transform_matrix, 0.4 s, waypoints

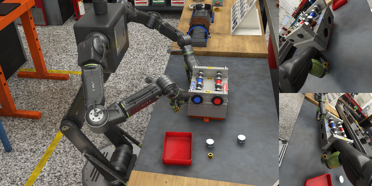R 394 -204 117, -3 4 -100, 45 89 2, 4, tips 16 35 124, 15 61 125, 7 45 62, -10 43 56, -22 42 51. L 420 187 17, 1 -3 -100, -58 82 -3, 12, tips 15 -28 124, 15 -66 125, 7 -43 74, -10 -40 66, -21 -39 60. Base. Camera 560 -1371 1026, -23 79 -57, 97 22 -7
right matrix: -0.891 0.452 -0.031 0.394 0.451 0.892 0.039 -0.204 0.046 0.021 -0.999 0.117; gripper: 0.004; thumb: 0.016 0.035 0.124; index: 0.015 0.061 0.125; middle: 0.007 0.045 0.062; ring: -0.010 0.043 0.056; little: -0.022 0.042 0.051
left matrix: -0.818 -0.575 0.014 0.420 -0.576 0.817 -0.030 0.187 0.006 -0.032 -0.999 0.017; gripper: 0.012; thumb: 0.015 -0.028 0.124; index: 0.015 -0.066 0.125; middle: 0.007 -0.043 0.074; ring: -0.010 -0.040 0.066; little: -0.021 -0.039 0.060
base: 0.000 0.000 0.000

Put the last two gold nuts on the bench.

right matrix: -0.816 0.577 -0.038 0.380 0.575 0.817 0.049 -0.210 0.059 0.018 -0.998 0.028; gripper: 0.000; thumb: 0.015 0.041 0.122; index: 0.017 0.054 0.123; little: -0.021 0.042 0.051
left matrix: -0.818 -0.575 0.013 0.421 -0.576 0.817 -0.031 0.188 0.007 -0.033 -0.999 0.016
